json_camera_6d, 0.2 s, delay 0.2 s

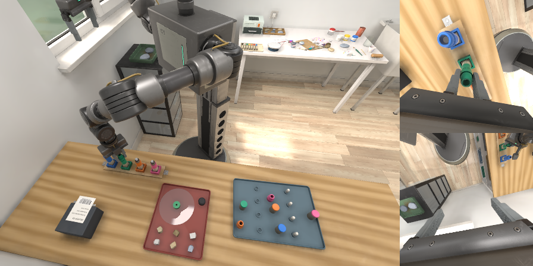R -462 -419 729, -4 58 82, -23 79 -57, 110. L -385 118 870, 2 63 78, 72 -54 43, 27. Base. Camera 1646, -2 -63 -78
{"right": {"position": [-0.462, -0.419, 0.729], "rotation": [0.971, 0.216, -0.100, -0.233, 0.788, -0.570], "gripper": 0.110}, "left": {"position": [-0.385, 0.118, 0.870], "rotation": [-0.689, -0.554, 0.467, 0.725, -0.542, 0.425], "gripper": 0.027}, "base": [0.000, 0.000, 0.000]}

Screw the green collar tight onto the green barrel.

{"right": {"position": [-0.462, -0.419, 0.729], "rotation": [0.971, 0.216, -0.100, -0.234, 0.788, -0.570], "gripper": 0.110}, "left": {"position": [-0.385, 0.119, 0.871], "rotation": [0.128, -0.770, 0.625, 0.992, 0.088, -0.095], "gripper": 0.000}, "base": [0.000, 0.000, 0.000]}
